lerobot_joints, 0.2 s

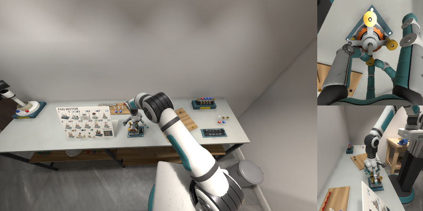R joints -44 61 75 0 44 44, 516 449 951, 0 0 -100, 100 1 0, 16, tips 0 -15 132, 102 -33 138, 12 10 132, -7 15 132, -101 -33 139. Torso joints 866. Base. Camera 20 199 1808, 64 7 -76, 12 -99 0
{"j1.pos": -44.5, "j2.pos": 61.4, "j3.pos": 74.5, "j4.pos": 0.2, "j5.pos": 44.2, "j6.pos": 44.0, "grip.pos": 10, "thumb_x.pos": 0.0, "thumb_y.pos": -15.4, "thumb_z.pos": 132.2, "index_x.pos": 101.7, "index_y.pos": -33.1, "index_z.pos": 138.2, "middle_x.pos": 12.0, "middle_y.pos": 10.4, "middle_z.pos": 131.7, "ring_x.pos": -6.5, "ring_y.pos": 14.6, "ring_z.pos": 131.8, "little_x.pos": -101.1, "little_y.pos": -33.1, "little_z.pos": 138.9, "t1.pos": 865.9, "forward.pos": 0.0, "left.pos": 0.0, "turn_left.pos": 0.0}

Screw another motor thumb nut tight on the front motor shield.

{"j1.pos": -44.6, "j2.pos": 61.3, "j3.pos": 74.7, "j4.pos": -0.2, "j5.pos": 43.9, "j6.pos": 51.0, "grip.pos": 0, "thumb_x.pos": 0.0, "thumb_y.pos": 6.6, "thumb_z.pos": 112.2, "index_x.pos": 95.7, "index_y.pos": -31.1, "index_z.pos": 142.2, "middle_x.pos": -5.0, "middle_y.pos": -3.6, "middle_z.pos": 113.7, "ring_x.pos": 2.5, "ring_y.pos": -5.4, "ring_z.pos": 114.8, "little_x.pos": -95.7, "little_y.pos": -31.0, "little_z.pos": 142.4, "t1.pos": 866.0, "forward.pos": -0.1, "left.pos": 0.0, "turn_left.pos": 0.0}
